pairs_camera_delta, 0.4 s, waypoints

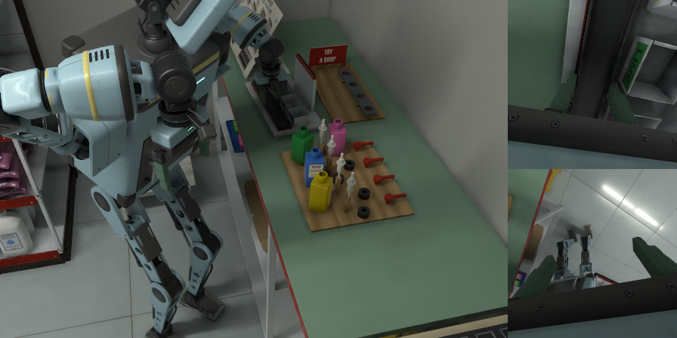R -136 -4 999, 1 75 67, -56 56 -62, 110. L 61 -256 1870, 0 74 67, 96 -20 22, 44. Base. Camera 1091, 0 -75 -67

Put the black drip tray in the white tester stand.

R: position x=+0 y=+0 z=+0 | L: position x=+0 y=+0 z=+0 rotation rx=+0.0 ry=-0.1 rz=-0.2 grip=+23
